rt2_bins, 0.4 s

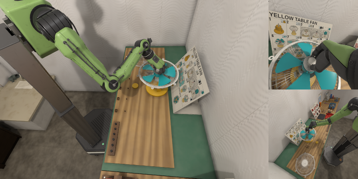R 491 -403 220, 23 10 -97, 16 -99 -7, 22, tips 8 28 124, 22 65 125, 4 64 125, -12 60 121. Base. Camera -77 -792 887, 40 46 -79, 70 -71 -7

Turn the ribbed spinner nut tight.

0 128 128 128 128 128 128 179 117 106 135 129 141 131 128 136 130 128 131 128 128 128 128
